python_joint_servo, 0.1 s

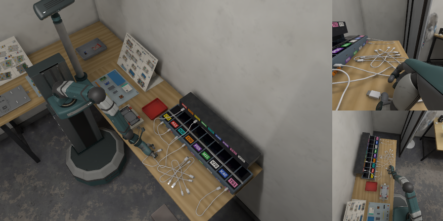R joints -23 62 98 -34 56, 647 288 29, 21 63 -75, 95 -32 0, 17, tips 17 25 107, 17 69 108, 6 43 74. Torso joints 711. Base. Camera 1367 -139 1703, -46 34 -82, 63 78 -3
arm.servo_j([-0.400, 1.088, 1.717, -0.587, 0.973])
arm.gripper.move(0.017)
arm.move_thumb(0.017, 0.025, 0.107)
arm.move_index(0.017, 0.069, 0.108)
arm.move_middle(0.006, 0.043, 0.074)
torso.move(0.711)
base.move(0.000, 0.000, 0.000)

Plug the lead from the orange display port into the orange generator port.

arm.servo_j([-0.406, 1.094, 1.712, -0.599, 0.982])
arm.move_index(0.017, 0.070, 0.107)
arm.move_middle(0.007, 0.043, 0.074)
